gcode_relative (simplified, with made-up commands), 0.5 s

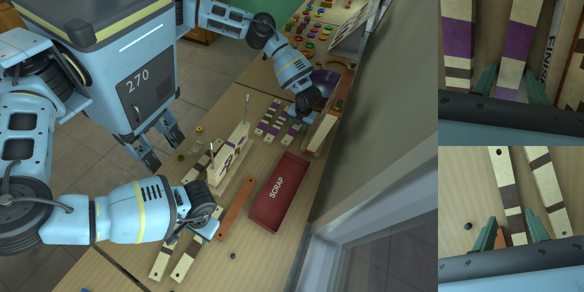R 463 -304 81, 0 -20 -98, -100 1 0, 48. L 583 340 15, 3 20 -98, 99 -12 0, 48. Base. Camera 600 -377 733, -31 49 -81, 86 51 -2

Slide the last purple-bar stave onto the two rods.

T2 G91 G1 X0.4 Y-0.4 Z0.0 A0.0 B0.0 C0.0 S0.0
